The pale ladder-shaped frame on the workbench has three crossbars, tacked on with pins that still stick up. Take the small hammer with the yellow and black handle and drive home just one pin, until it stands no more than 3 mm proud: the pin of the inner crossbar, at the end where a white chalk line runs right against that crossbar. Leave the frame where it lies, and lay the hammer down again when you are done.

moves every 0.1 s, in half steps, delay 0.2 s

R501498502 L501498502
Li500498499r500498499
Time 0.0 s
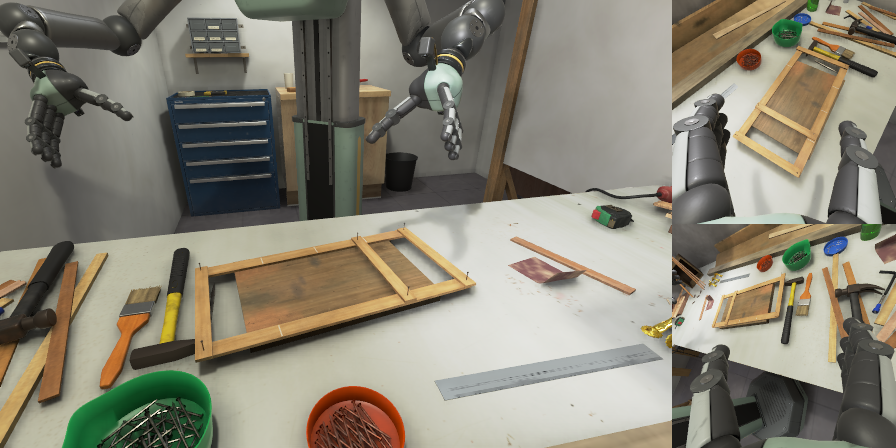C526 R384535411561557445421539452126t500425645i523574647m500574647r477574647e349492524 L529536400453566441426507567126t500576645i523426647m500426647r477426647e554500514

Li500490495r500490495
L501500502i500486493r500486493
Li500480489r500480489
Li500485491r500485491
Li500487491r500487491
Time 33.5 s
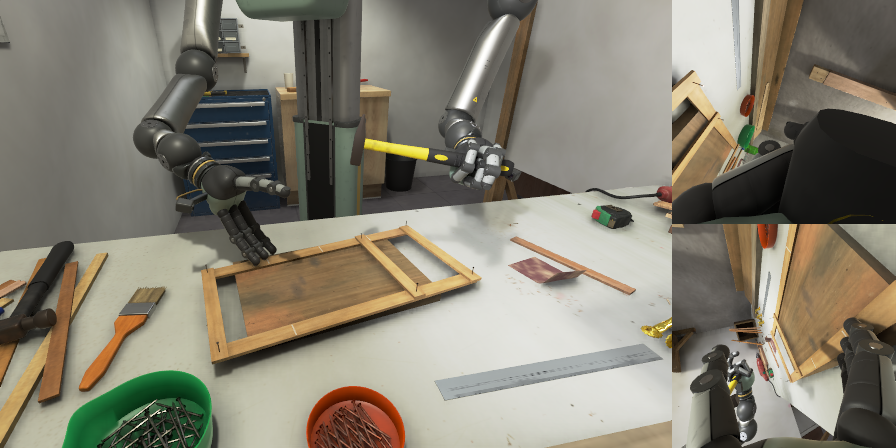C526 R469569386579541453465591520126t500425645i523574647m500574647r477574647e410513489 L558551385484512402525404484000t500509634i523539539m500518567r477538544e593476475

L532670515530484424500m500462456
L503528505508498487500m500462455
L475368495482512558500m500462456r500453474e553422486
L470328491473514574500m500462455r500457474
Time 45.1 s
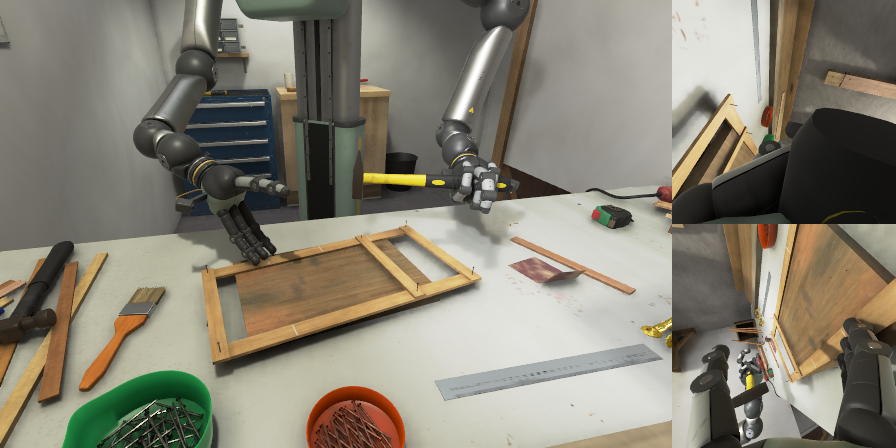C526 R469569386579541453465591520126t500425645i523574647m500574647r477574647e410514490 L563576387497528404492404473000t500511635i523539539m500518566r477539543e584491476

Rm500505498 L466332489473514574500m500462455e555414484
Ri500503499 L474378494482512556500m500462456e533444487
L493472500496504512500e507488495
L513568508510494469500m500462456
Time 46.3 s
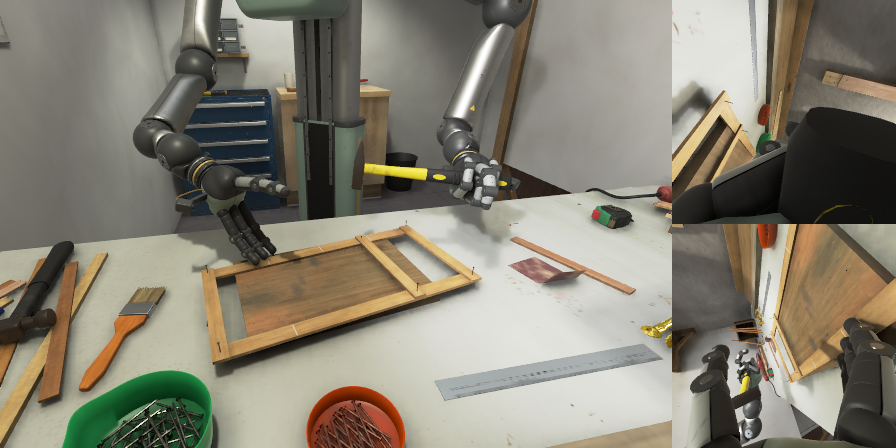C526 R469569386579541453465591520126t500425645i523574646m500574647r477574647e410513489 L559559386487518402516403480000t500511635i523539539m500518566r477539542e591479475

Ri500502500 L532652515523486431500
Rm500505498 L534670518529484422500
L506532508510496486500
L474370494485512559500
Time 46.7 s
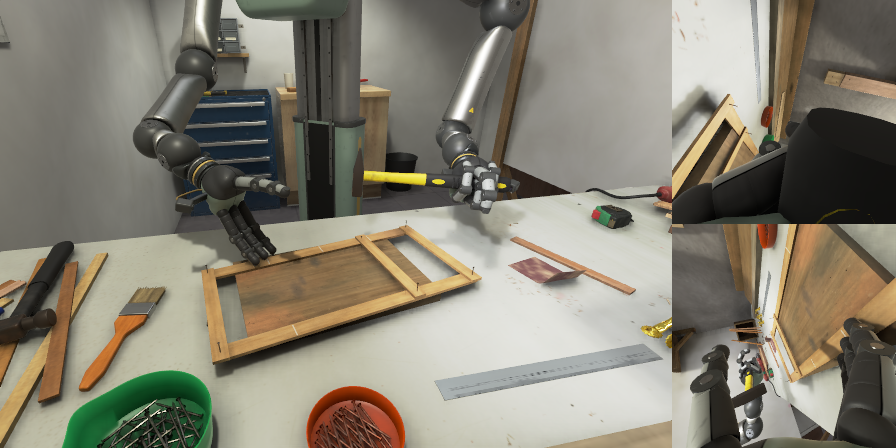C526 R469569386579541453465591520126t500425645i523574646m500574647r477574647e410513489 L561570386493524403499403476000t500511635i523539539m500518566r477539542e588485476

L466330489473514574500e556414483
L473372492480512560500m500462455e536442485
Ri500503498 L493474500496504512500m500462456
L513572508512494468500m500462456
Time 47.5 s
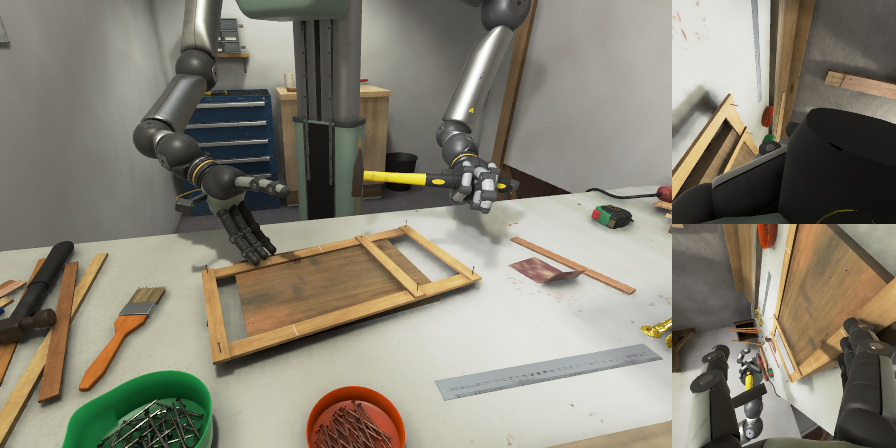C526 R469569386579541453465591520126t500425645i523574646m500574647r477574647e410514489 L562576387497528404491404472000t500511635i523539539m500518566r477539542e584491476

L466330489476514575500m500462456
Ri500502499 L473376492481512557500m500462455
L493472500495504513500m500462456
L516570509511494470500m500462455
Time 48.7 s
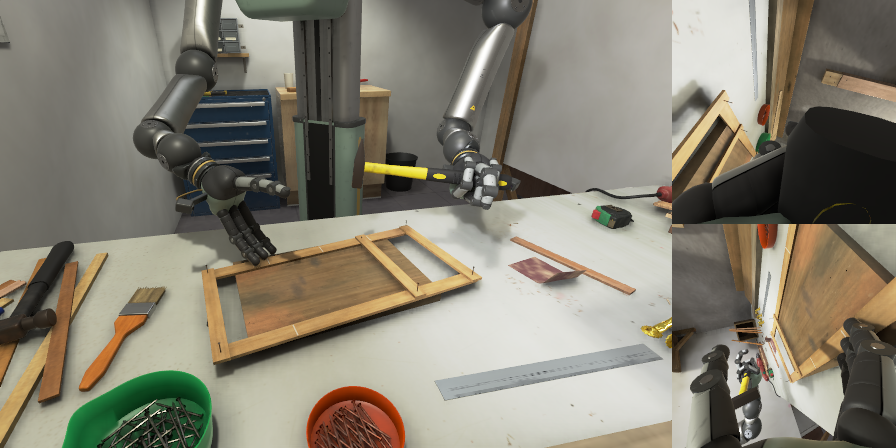C526 R469569386579540453465591520126t500425645i523574646m500574646r477574647e410513489 L559559386487518403516403480000t500511635i523539539m500518566r477539542e591479475

L532652515524486433500
Ri500503499m500505499 L534672518529484422500
L505530507507496486500
Ri500502499 L474370494485510559500
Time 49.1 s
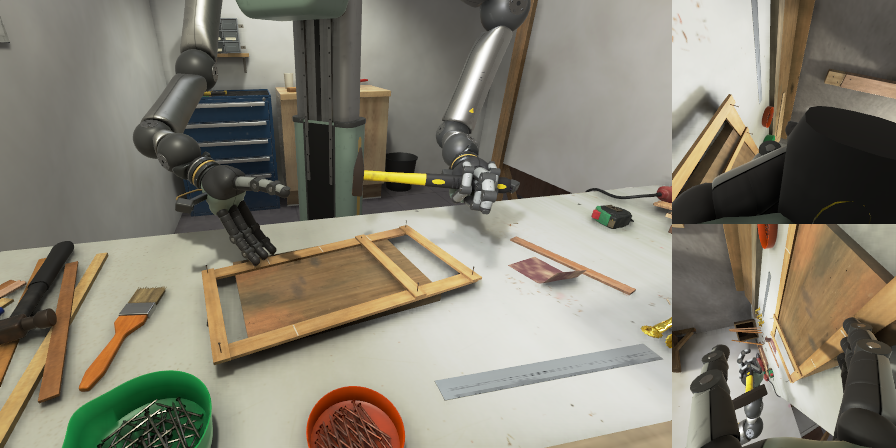C526 R469569386579541453465591520126t500425645i523574647m500574647r477574647e410513489 L563576387497528404492404473000t500511635i523539538m500518566r477539542e583491476

L468330488476514575500
Ri500503498m500505497 L473374492482512558500
L493472500496504515500
L514568507510494469500
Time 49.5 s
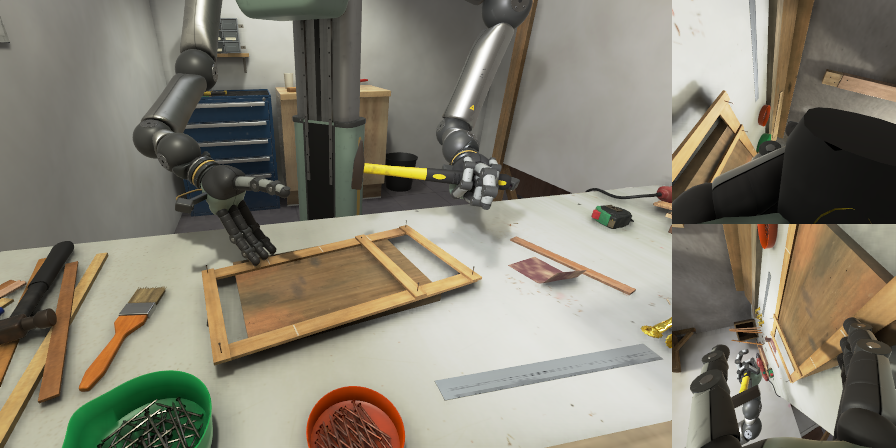C526 R469569386579541453465591520126t500425645i523574647m500574647r477574647e410513489 L558556385485516402520404481000t500511635i523539539m500518566r477539542e593477475

L532652515523486431500
L534676518531484421500
L505536507509496484500
Ri500502499 L479388495488510547500m500462455
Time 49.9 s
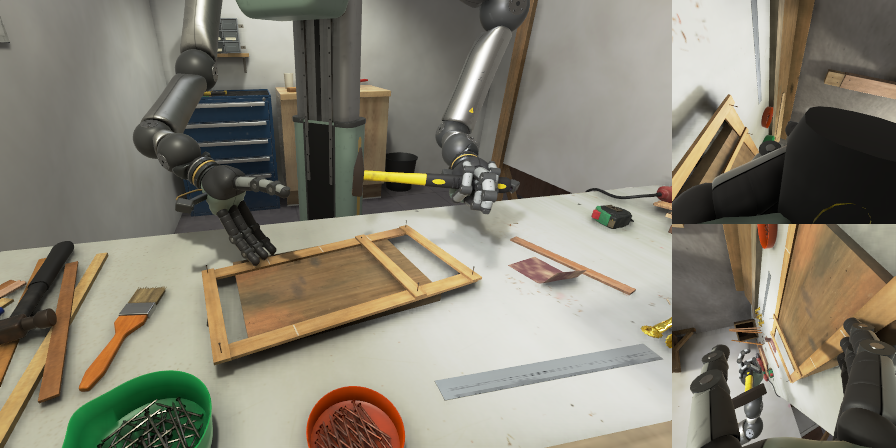C526 R469569386579541453465591520126t500425645i523574646m500574646r477574647e410513489 L562571387494525403499403475000t500511635i523539539m500518566r477539542e587486476

L489390498491506526500t500494498m500462456
L506458508508498483500m500462456
L508496509510496476500t500494499
L502498503504498492500
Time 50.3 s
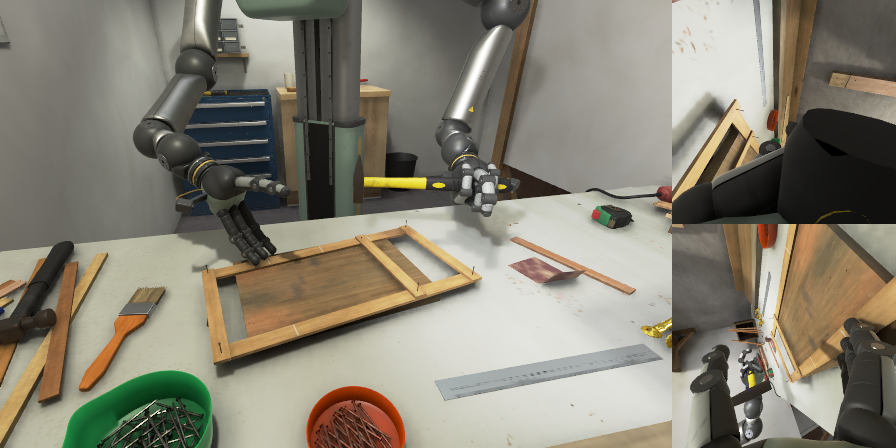C526 R469569386579541453465591520126t500425645i523574646m500574646r477574647e410513489 L562565387494526404498404474000t500511635i523539538m500518566r477539542e591479474

L499498503
hold
Ri500502500 Lt500490495
Lt500492498
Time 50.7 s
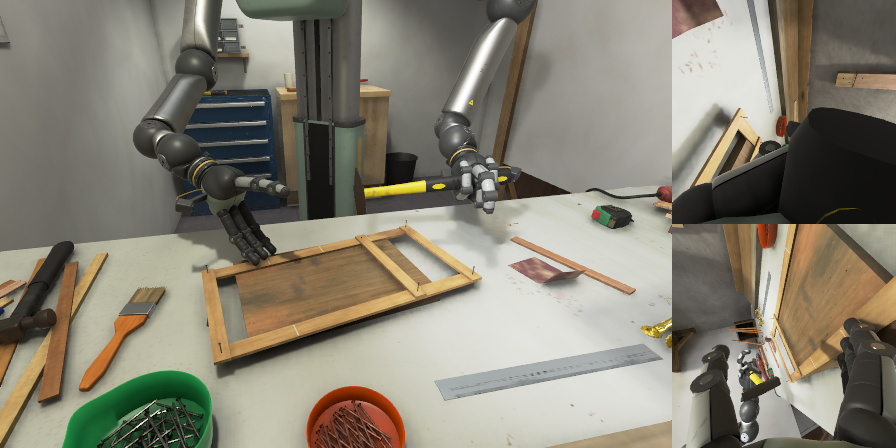C526 R469569386579540453465591520126t500425645i523574646m500574646r477574647e410513489 L562565387498529404490405471000t500511635i523539539m500518566r477539542e592479474

Lt500493498
L498492501500500507500t500496499
L483450492486508543500t500495498m500462456e510482490
L465410485474514578500t500495499
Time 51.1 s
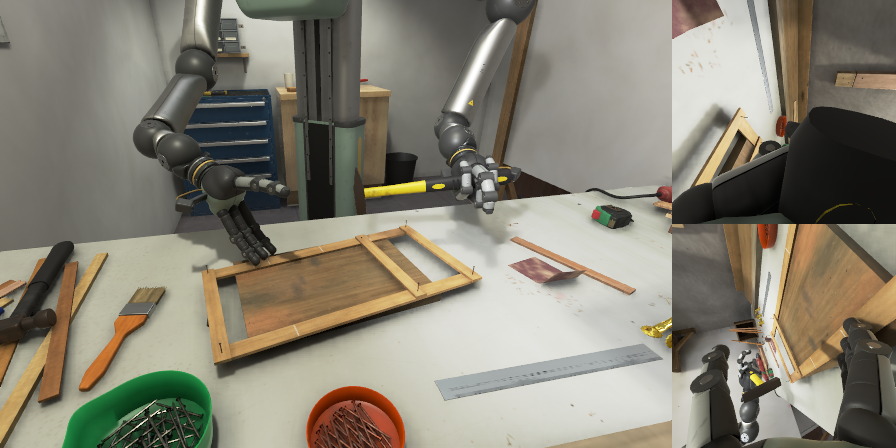C526 R469569386579540453465591520126t500425645i523574647m500574646r477574647e410513489 L562565387498529404491405472000t500510635i523539539m500518566r477539542e592479474

L480462492487508548500
L507558507508498487500m500462456
L531646517525488437500
Ri500503499 L538676517531482418500
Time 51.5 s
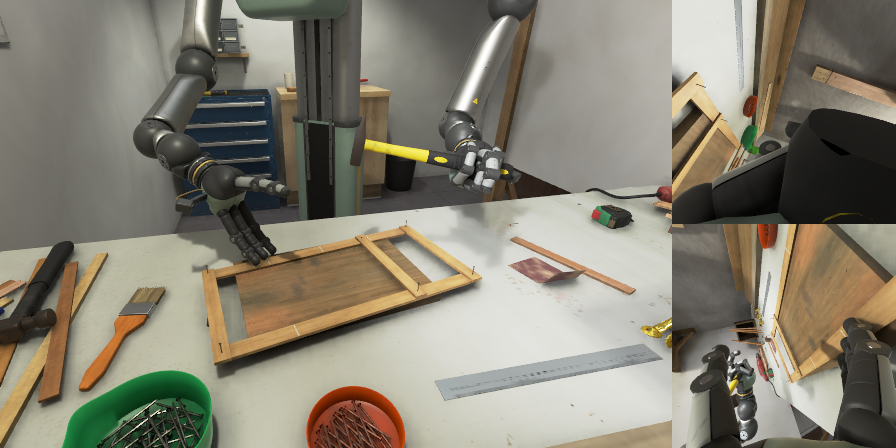C526 R469569386579540453465591520126t500425645i523574647m500574646r477574647e410513489 L559558385486517402517403481000t500511635i523539538m500518566r477539542e592478474

L509544506510494479500
Ri500503498m500505499 L474384494486510553500
L466334489475516573500t500491497
L473370492480514560500t500493497
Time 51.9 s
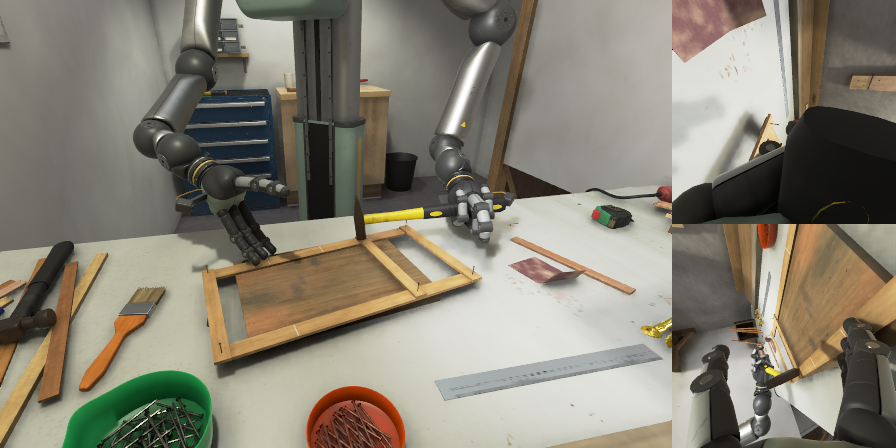C526 R469569386579540453465591520126t500425645i523574647m500574646r477574647e410513489 L563575387497529404494404472000t500511635i523539539m500518566r477539541e584490476

Rm500505498 L493464500494504516500t500494499
Ri500502499 L512560507510494472500t500493499
Rm500505497 L529644514523486434500
L537676518530482419500t500492497
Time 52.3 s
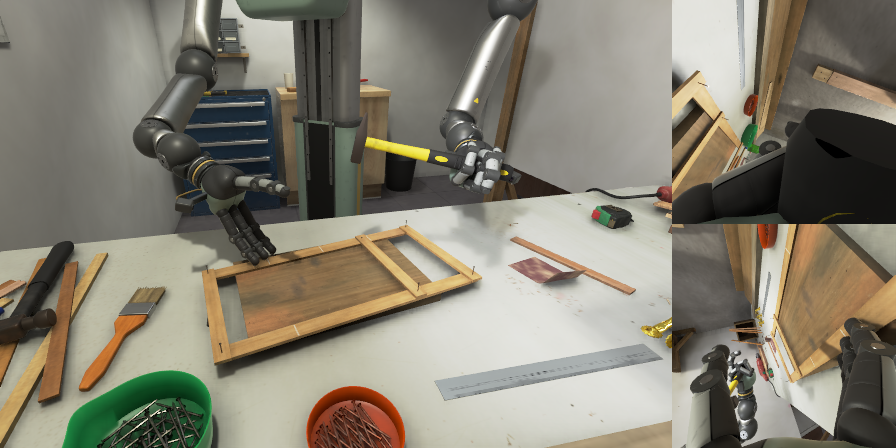C526 R469569386579541453465591520126t500425645i523575646m500574648r477574647e410513489 L559561385488519403513403479000t500511635i523539538m500518566r477539541e591480475

Ri500502499 L511552509512494475500t500493498
Rm500505497 L481400496489508544500
L487390499490508528500m500462456
Ri500502500 L505456507506498484500
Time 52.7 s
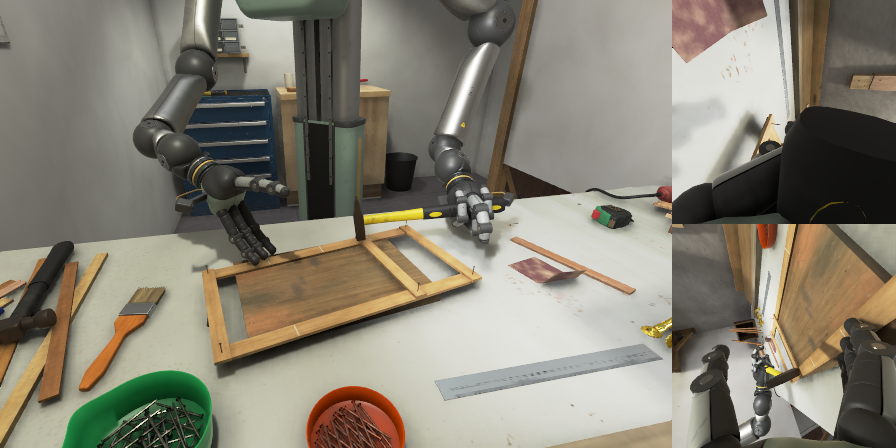C526 R469569386579541453465591520126t500425645i523574646m500574647r477574647e410513489 L562571387495526404498404474000t500510635i523539539m500518566r477539541e587485476

L510494508509496474500
L502498503505498489500
hold
hold
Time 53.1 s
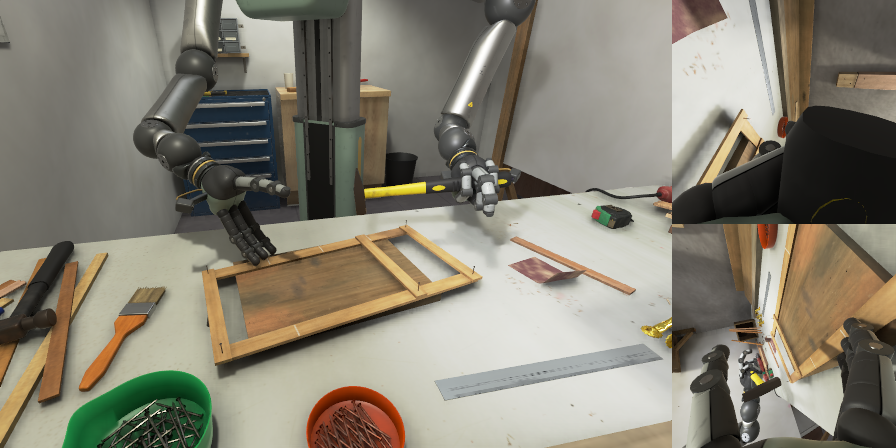C526 R469569386579541453465591520126t500425645i523574647m500574646r477574647e410513489 L563566387499530405488405470000t500511635i523539539m500518566r477539541e591480474

L511498512514496503500e516470482
L522500526527490501500
Rm500505499 L534502540539488497500
L541504549547486497500m500462456e537404419
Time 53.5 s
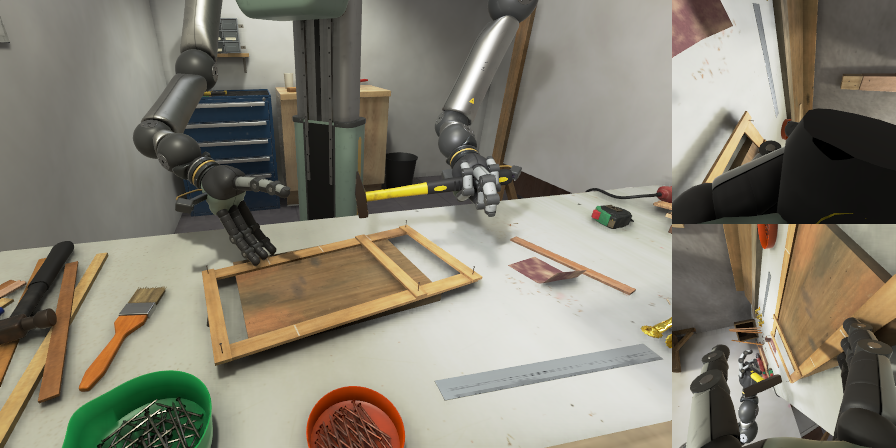C526 R469569386579540453465591520126t500425645i523574647m500574646r477574647e410513489 L565567389502536407488407464000t500510635i523539538m500518566r477539541e592478473

L539504551543486500500e521406360
Ri500502499 L538502549538488498500e497418340
L540500545535488498500e477426346
L548500557539486497500e458426350
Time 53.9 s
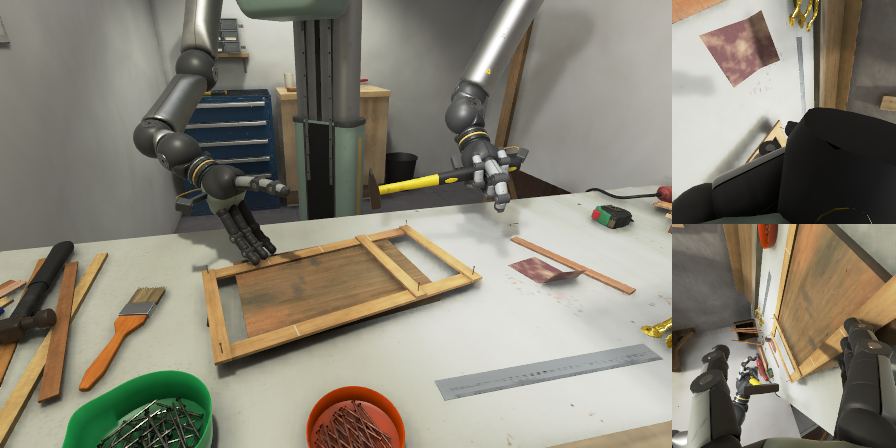C526 R469569386579541453465591520126t500425645i523574647m500574647r477574647e410514490 L574569400513564424489425435000t500510635i523539539m500518566r477539541e598457448

R499504506 L558500572548484496500e438420346
L566500579550484495500e434420368
Rm500505497e501496494 L570500581552482494500e440426405
Ri500502498 L566508583553482496500m500462456e460440445
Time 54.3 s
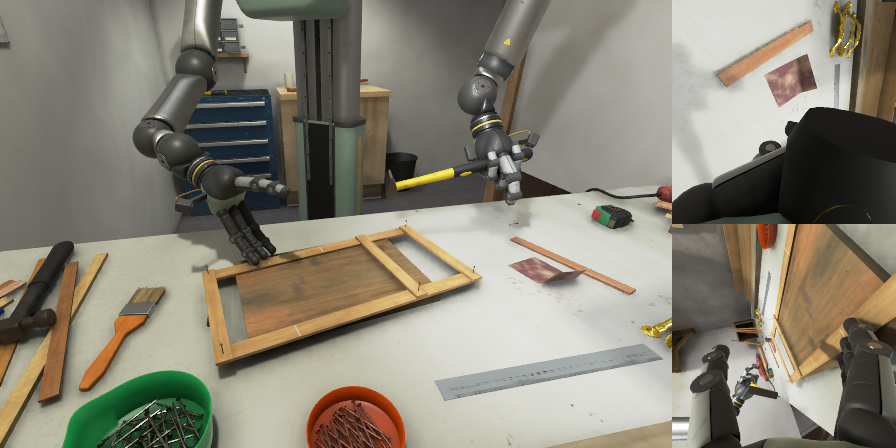C526 R469569386579541453465591520126t500425645i523574647m500574647r477574647e410513489 L587570415523584450494450414000t500510635i523539539m500518566r477539541e588442420

L564514580553482496500e480454477
Rm500506497 L560524578554482494500e497476495
Ri500503499e499498498 L552532573554482494500
L541540564547482495500
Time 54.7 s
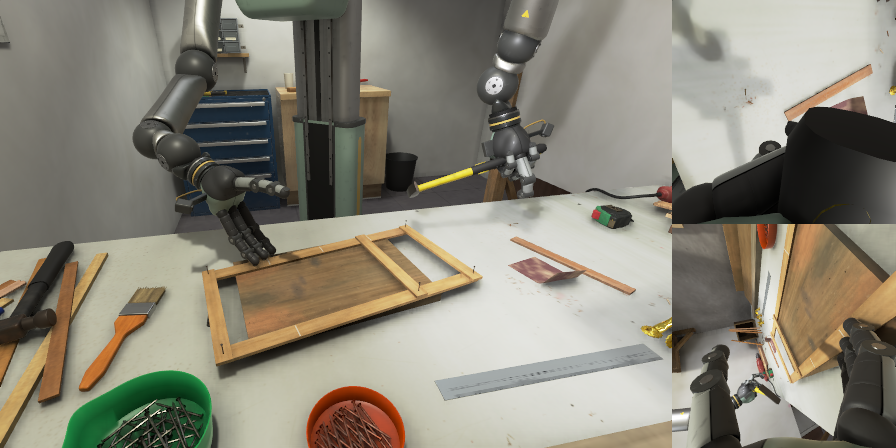C526 R469569386579541453465591520126t500425645i523574646m500573647r477574647e410513489 L600574433533594487504485401000t500510635i523539539m500518566r477539541e584433414

L527544547539484497500
L515542529529490500500
Rm500506498 L503538512
L498530504
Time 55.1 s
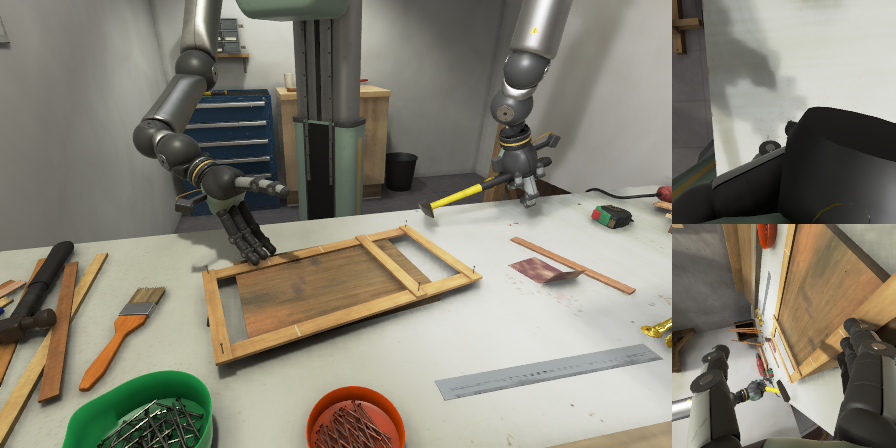C526 R469569386579541453465591520126t500425645i523574646m500574646r477574647e410514490 L607582443537592516513512402000t500510635i523539539m500518566r477539541e587439418

Ri500502500 L497520502
L498510501
hold
hold
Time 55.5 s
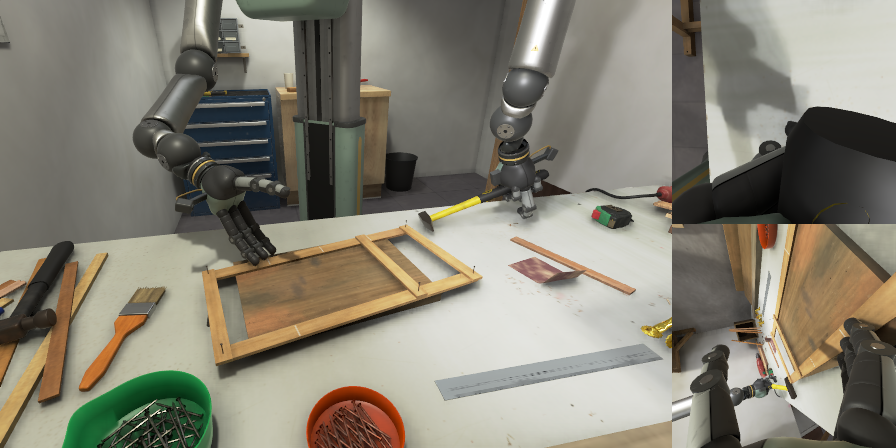C526 R469569386579541453465591520126t500425645i523574646m500574647r477574647e409513490 L607588444537591519514515402000t500510635i523539539m500518566r477539541e590447423

hold
Lt500506498i500479481m500477460r500477478
Lt500511497i500505511m500493475r500505508
Lt500508497m500500497r500505510
Ri500503499 Lt500501496i500505512m500501506r500505511
Lt500497497i500504513m500501506r500503512
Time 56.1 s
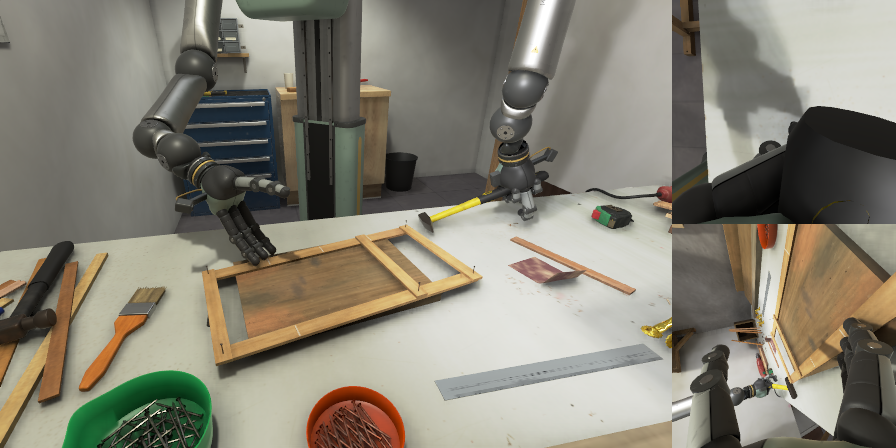C526 R469569386579541453465591520126t500425645i523574647m500574647r477574647e409513490 L607589444537591519514515402000t500516634i523541542m500519566r477541544e590447424

Lt500495496i500503513m500499509r500503513
Lt500493495i500502513m500499510r500502513
Lt500492495i500502514m500499510r500501513
Lt500493495i500501514m500498510r500501514
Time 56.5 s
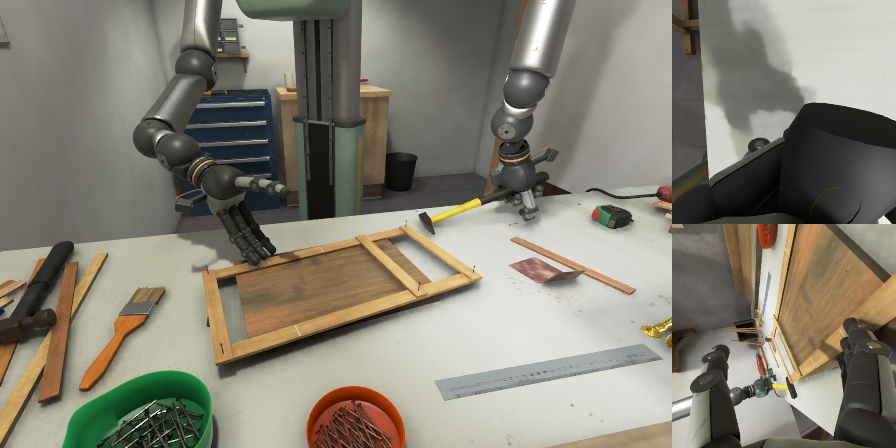C526 R469569386579541453465591520126t500425645i523574647m500574647r477574647e409513490 L607589444536591519514515402000t500518630i523547557m500519574r477546558e590447424

Ri500503498m500506497 Lt500495495i500500514m500498510r500500514
Li500499514m500497510r500499514
Lt500501498i500498514m500497510r500498514
Lt500504502i500497514m500496510r500497514
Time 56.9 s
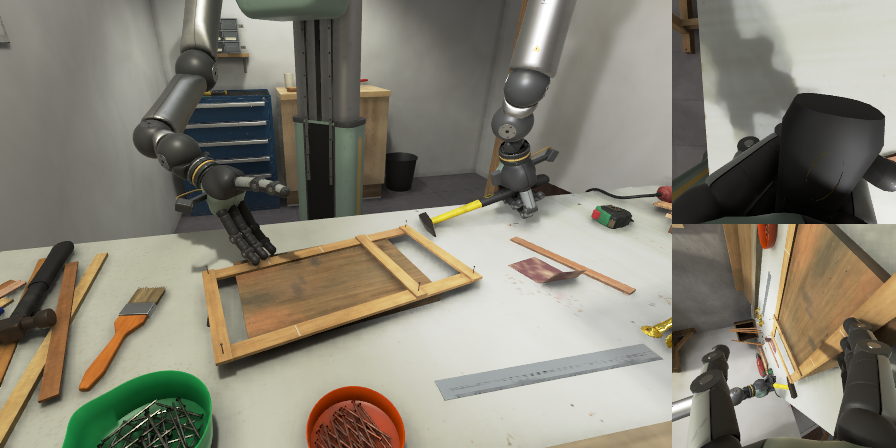C526 R469569386579541453465591520126t500425645i523574647m500574647r477574647e409513490 L607589444535592519514515402000t500511625i523549574m500517586r477548575e590447424

Lt500504505i500497514m500496510r500497514
L497498502t500503506i500496514m500495510r500496514
Lt500502505i500495514m500494510r500495514
Lt500501504i500494514m500494510r500494514
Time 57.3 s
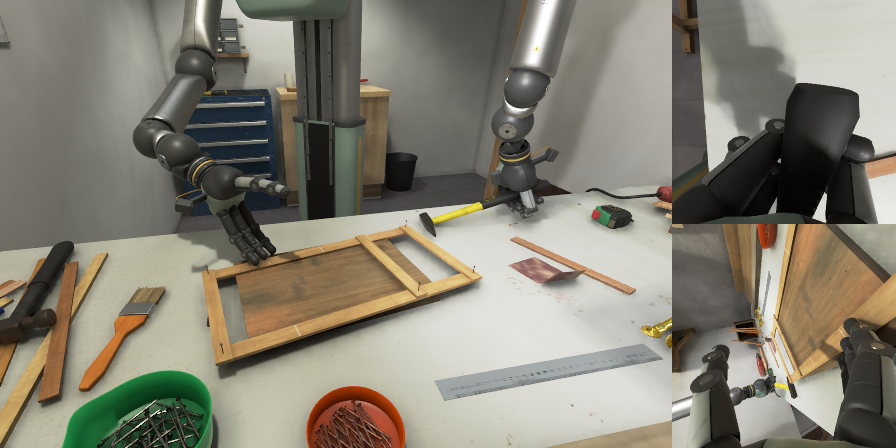C526 R469569386579541453465591520126t500425645i523574646m500574646r477574647e409513489 L607589444535592519514515402000t500512625i523546591m500513598r477546591e590447424

Ri500503499 L498498501t500501503i500493514m500493509r500493514
Lt500501503i500492514m500492509r500492513
Li500491513m500492509r500491513
Lt500500502i500491513m500491508r500491513
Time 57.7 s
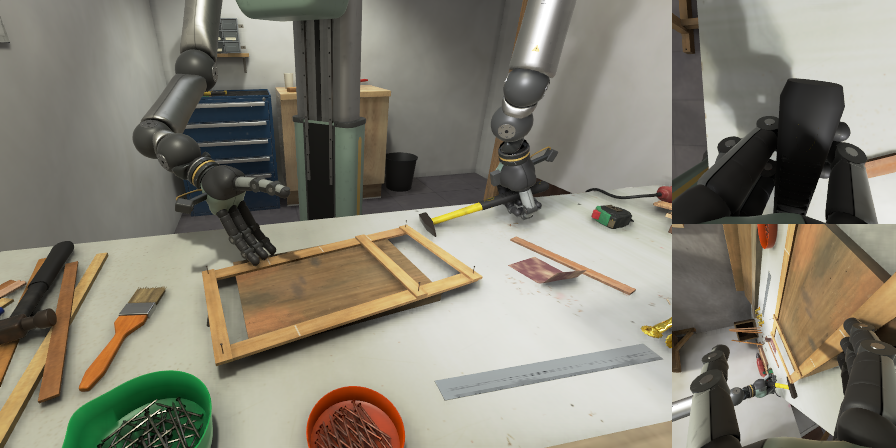C526 R469569386579540453465591520126t500425645i523574646m500574646r477574647e409513489 L607589444535592519514515402000t500515631i523539610m500506611r477538610e590447424

Li500490512m500490508r500490512
Rm500506498 L497500499496500505500t500500501i500489512m500490508r500489512
L493502497491502516500t500500501i500488511m500489507r500488511
L491502497489502522500t500501501i500487511m500491506r500488511
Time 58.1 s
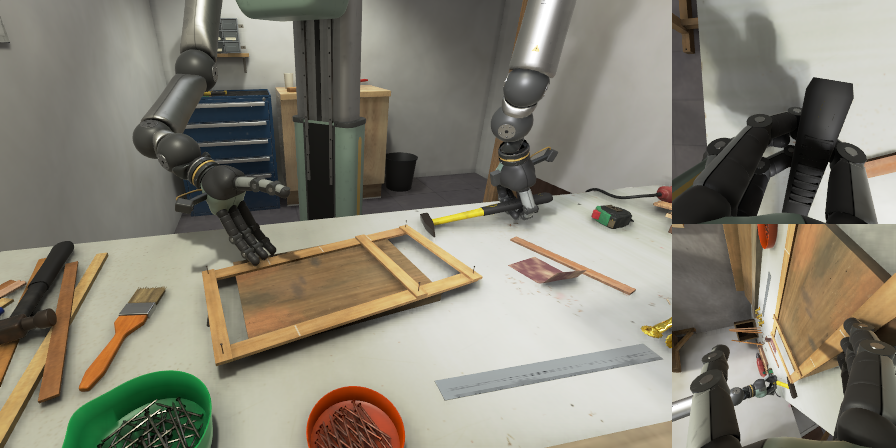C526 R469569386579540453465591520126t500425645i523574646m500574646r477574647e409513489 L607589444535592519514515402001t500515633i523529624m500497620r477529624e590447424

L489502495487502523500t500501502i500487510m500493505r500487510
L491502494485502525500i500486509m500496505r500487508
L491502494486502526500t500502501i500486508m500497504r500488506
L491502494488502525500t500509507i500489504m500497504r500489505
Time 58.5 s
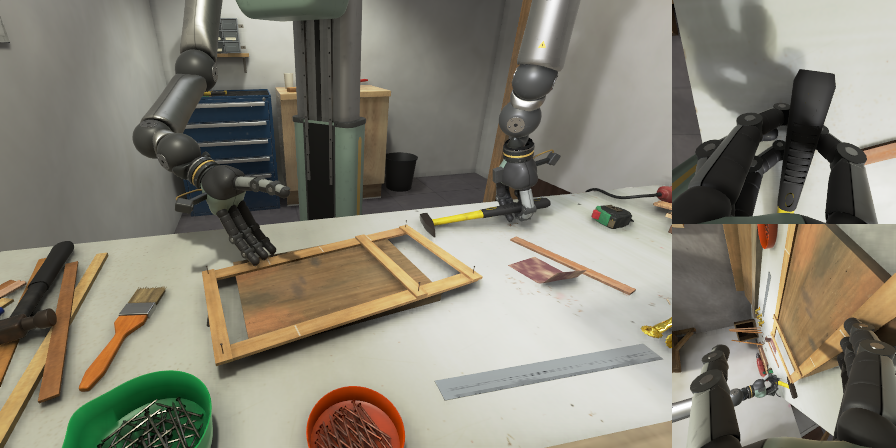C526 R469569386579541453465591520126t500425645i523574646m500574647r477574647e409513489 L605590442522597512512509401013t500516636i523514638m500485628r477515637e589444422

Ri500503500 L491504497488502525500t500508507i500491502m500496504r500488505
L493502497491502518500t500506506i500491501m500496504r500488504
Lt500507505i500490502m500496504r500489503
L497498499497500502500t500504503i500489502m500496504r500490502
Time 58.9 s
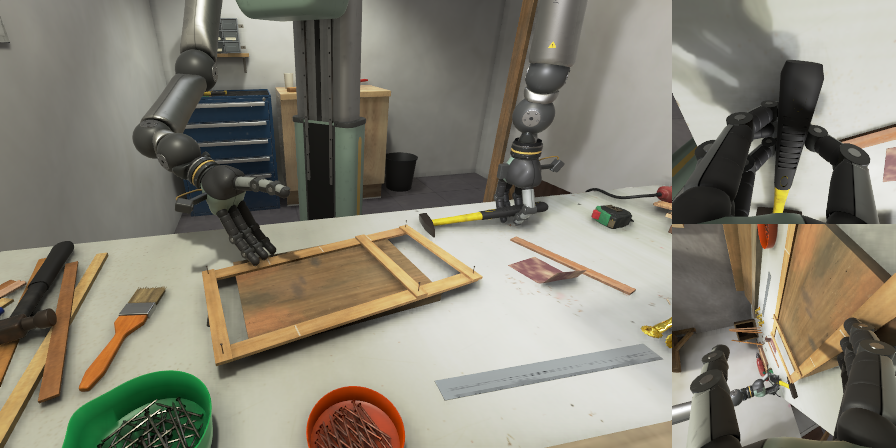C526 R469569386579541453465591520126t500425645i523574647m500574647r477574647e409513489 L602591440503600502509502400024t500523642i523500645m500481634r477500644e590445424

Ri500503498 L498498501t500501501i500489502m500496504r500491501
Ri500503498 Lt500498499i500489502m500496503r500491500
Lt500499499i500490501m500500503r500494499
Ri500503498 Lt500521499i500491500m500492503r500492499
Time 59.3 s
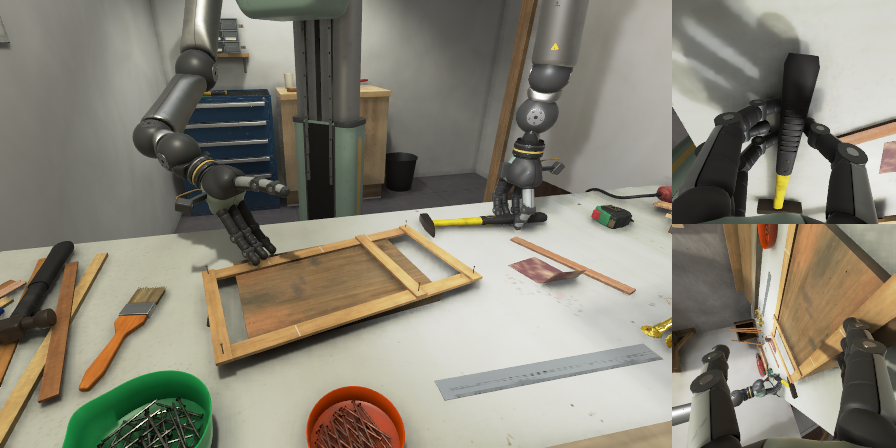C526 R469569386579541453465591520126t500425645i523574648m500574647r477574647e409513489 L602591440500600500509500400035t500529646i523488647m500476639r477487648e591445425

Ri500503498 Lt500523500i500491500m500492503r500490500
Lt500519499i500491500m500491503r500489500
Lt500507500i500490500m500493502r500488500
Lt500501500i500489500m500494502r500488500
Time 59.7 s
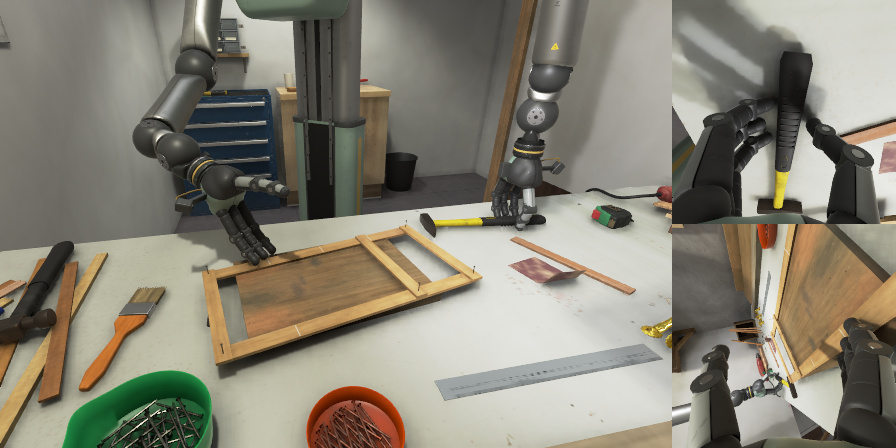C526 R469569386579541453465591520126t500425645i523574646m500574647r477574647e409513489 L602591440500600500509500400058t500544646i523477647m500468643r477476647e591445425

Rm500506497 Lt500498500i500488500m500495502r500488500
Ri500502499 Li500486500m500495502
Li500485500
Li500484500
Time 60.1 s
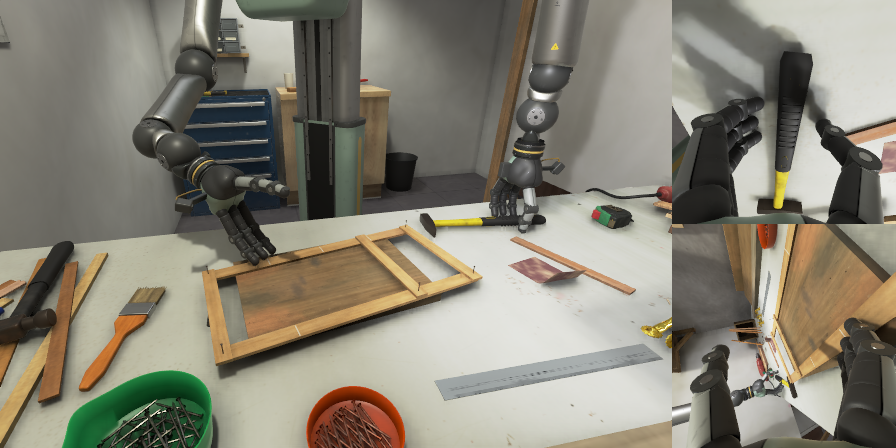C526 R469569386579541453465591520126t500425645i523574646m500574647r477574647e409513489 L602591440500600500509500400068t500547646i523466647m500461646r477463647e591445425

Li500486499
Li500493499
Lt500499500i500504500
Lt500498500i500510500
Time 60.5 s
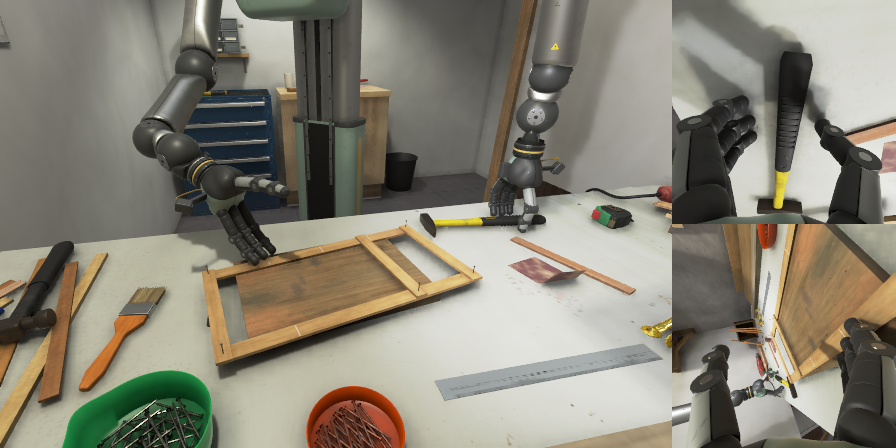C526 R469569386579541453465591520126t500425645i523574646m500574647r477574647e409513489 L602591440500600500509500400070t500546646i523449647m500459647r477460647e591445425

R501502504i500502500 L498492501t500497500i500510500
L498480501
R502502503 L499466503
R502500503 L501458504t500499499
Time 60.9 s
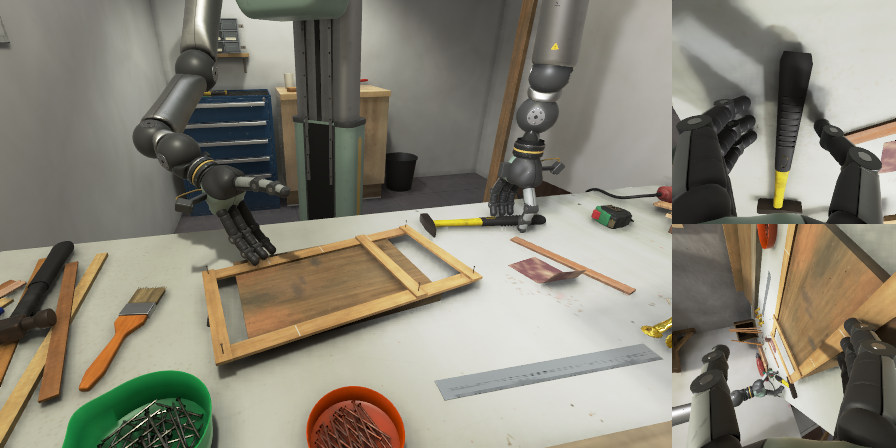C526 R469569386579541453465591520126t500425645i523575646m500574646r477574647e410513489 L602590440500600500509500400068t500544646i523457647m500459647r477460647e590444423

Ri500501499m500505498 L498452504501500497500i500501500
R502500503e502498496 L495448503498500494500e481460472
L492444506495500489500e480458475
R502498503i500499501m500504499 L487446506493500483500e480456477
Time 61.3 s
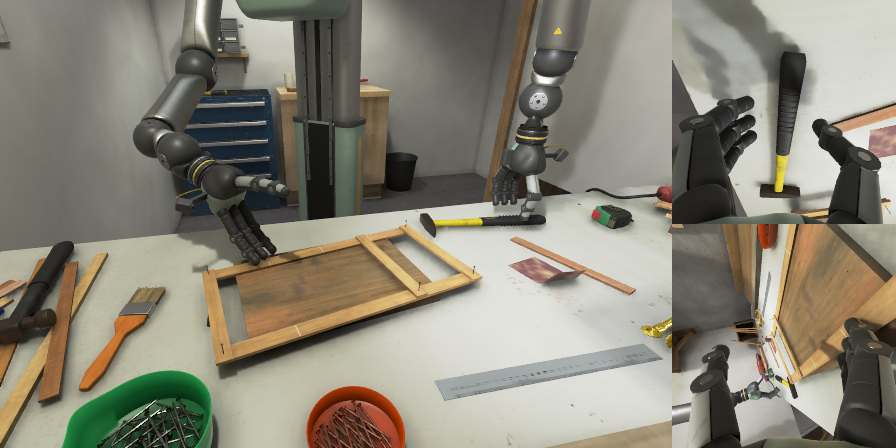C526 R470568386579541453465591520126t500425645i523575646m500575646r477574647e410513489 L602581440501600500509500400067t500543645i523458647m500459647r477460647e586436417

Ri500499501m500503499 L484448508493500478500e481462479
L481452508491500477500
R502498503500500500500i500499500m500502499 L481456511492500474500
R502498503m500501499 L475464510491500472500
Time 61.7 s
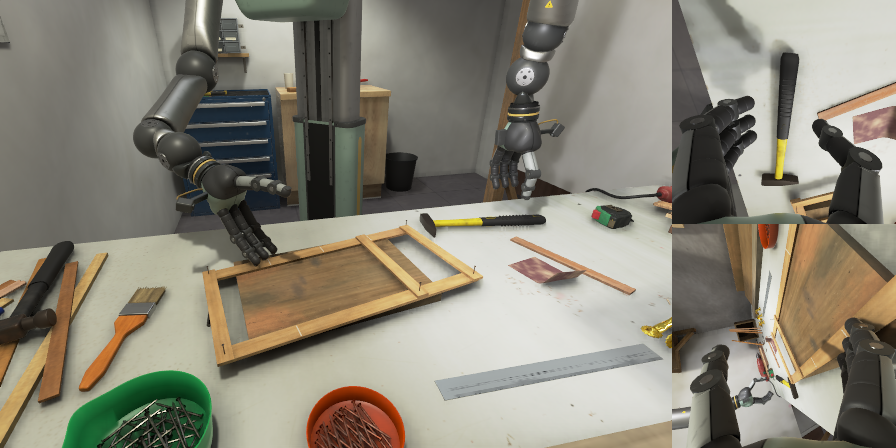C526 R470568386579541453465591521126t500424645i523575647m500576646r477574647e410513489 L599569441515599495508494401067t500543645i523459647m500459647r477460647e582428412

R502496503e494502499 L476472511492500474500
R501496502m500500499e493500497 L481478511491500477500
R500492500m500498501 L484484508494500480500
R501488502 L486488507494500485500
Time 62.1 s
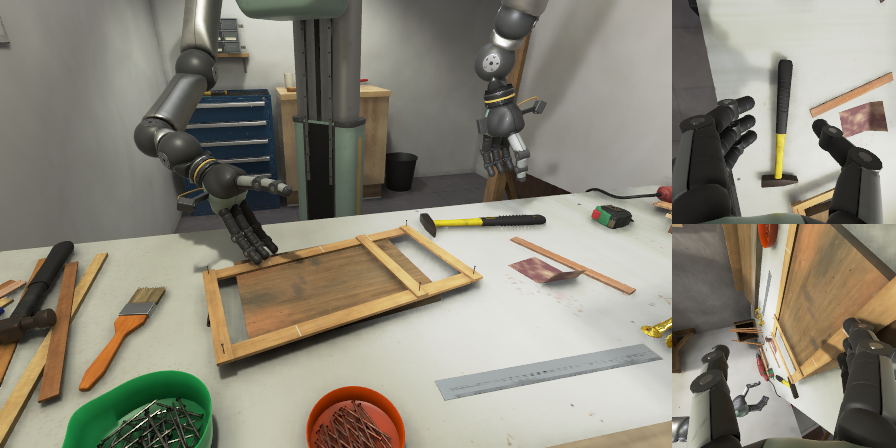C526 R470568386579541454465591521126t500424645i523574647m500577645r477574647e409513489 L595562443534593489506486401067t500543645i523459647m500459647r477460647e581427411

R499480503498500501500m500498501 L489492505495500489500
R496468505495498503500 L493494505497500492500
R490454510489494505500e505510518 L496494505
R478438517484490508500e507512524 L498496504
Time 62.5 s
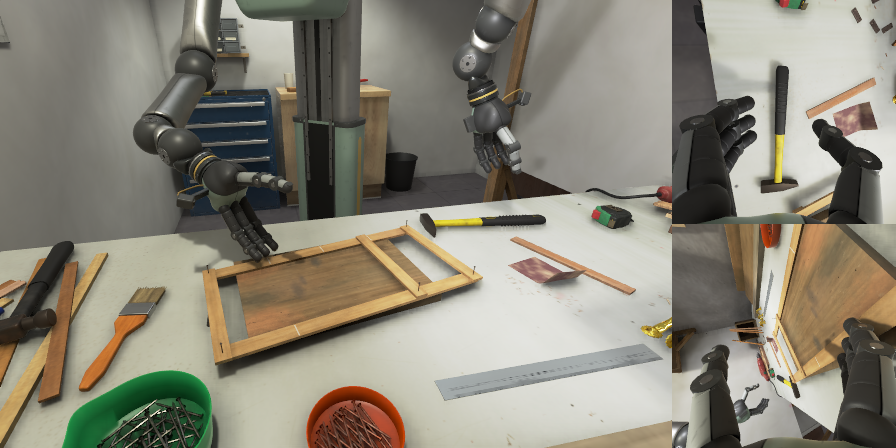C526 R470565386578541453464591520126t500424645i523574647m500575646r477574647e409514491 L592560443544589486504482402067t500543645i523459647m500459647r477460647e582429412

R465434524481490511500e504512527
R457438529481490511500e496510527
R455452530484492508500e489508522
R462464526487494506500
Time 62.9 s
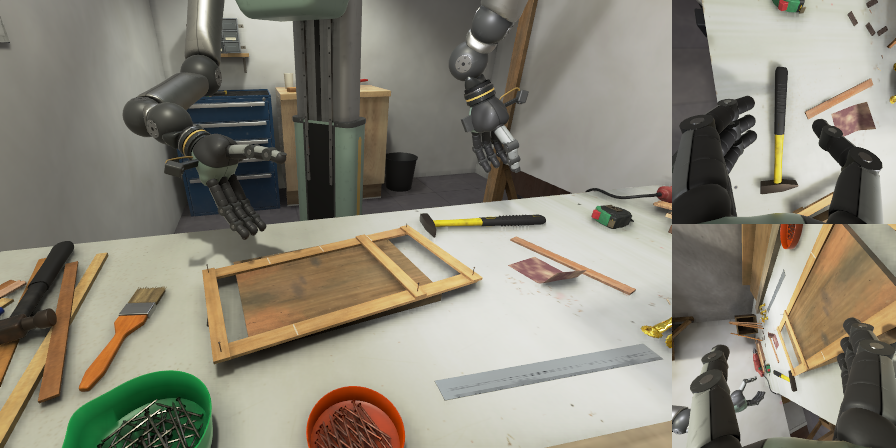C526 R465552389578541453457590506126t500424645i523574647m500574646r477574647e410517498 L592559443544588486504482402067t500543645i523459647m500459647r477460647e582429412

R475476517492496503500
hold
hold
R501498502
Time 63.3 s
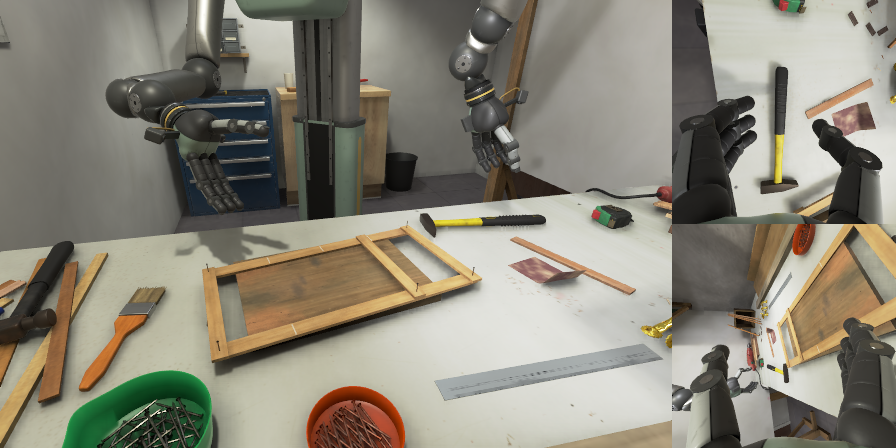C526 R458546394578541453453588498126t500424645i523574647m500574646r477574647e407518501 L592559443544588486504482402067t500543645i523459647m500459647r477460647e582429412

hold
hold
L499498506
hold
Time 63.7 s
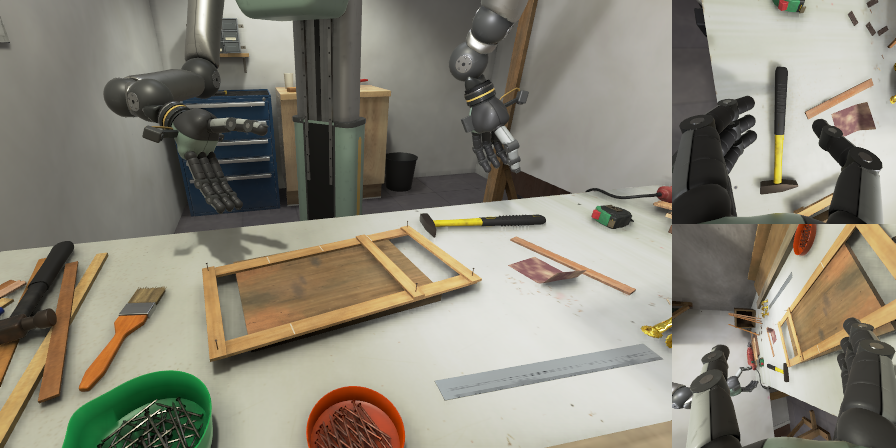C526 R458546393578541453453588498126t500424645i523574647m500574646r477574647e407518501 L592559443544588486504482402067t500543645i523459647m500459647r477460647e582429412

hold
hold
hold
hold
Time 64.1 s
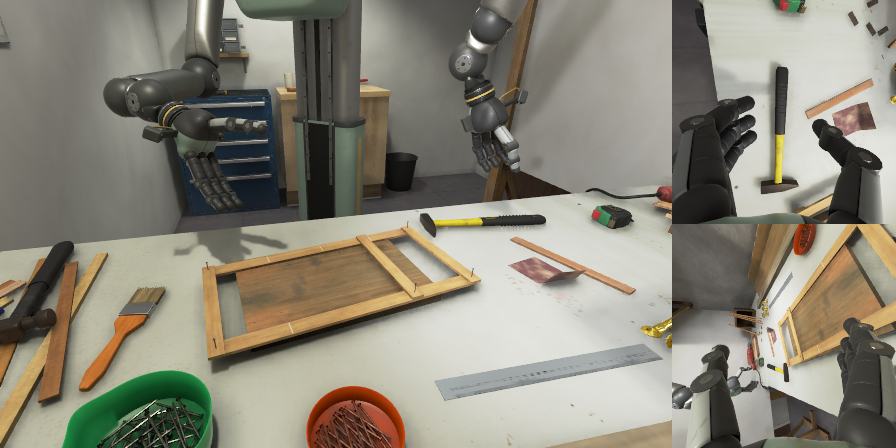C526 R458546394578541453453588498126t500424645i523574647m500574646r477574647e407518501 L592559443544588486504482402067t500543645i523459647m500459647r477460647e582429412

hold
hold
hold
hold
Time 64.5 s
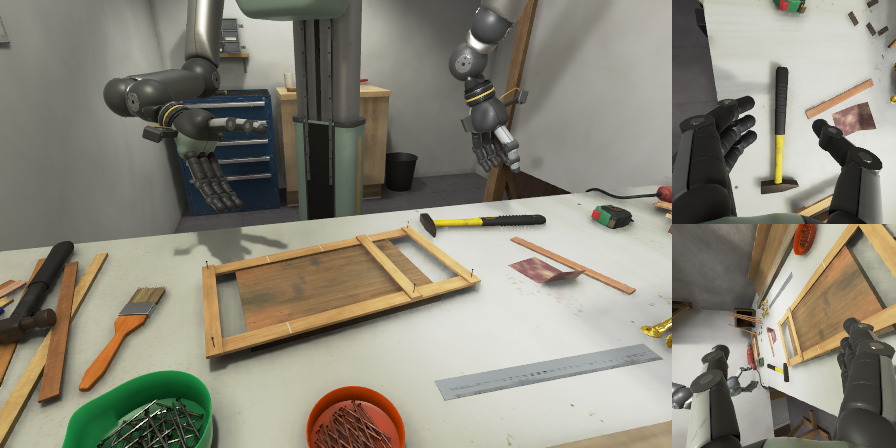C526 R458546394578541453453588498126t500424645i523574647m500574646r477574647e407518501 L592559443544588486504482402067t500543645i523459647m500459647r477460647e582429412

hold
hold
hold
hold
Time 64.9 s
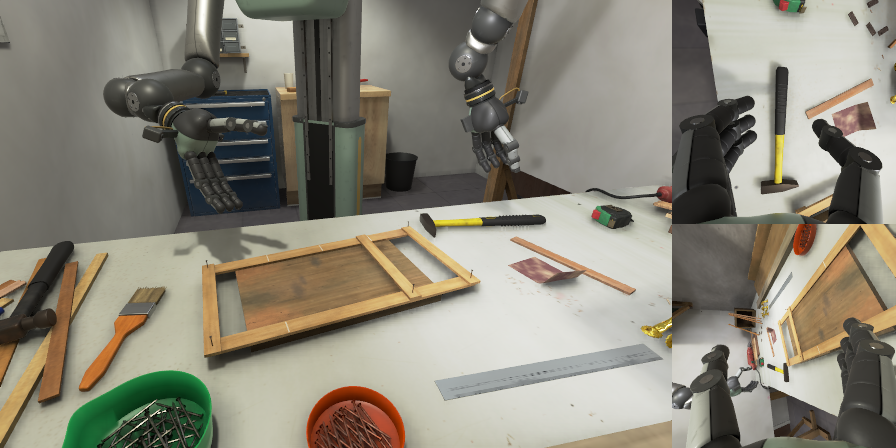C526 R458546394578541453453588498126t500424645i523574647m500574646r477574647e407518501 L592559443544588486504482402067t500543645i523459647m500459647r477460647e582429412

hold
hold
hold
hold
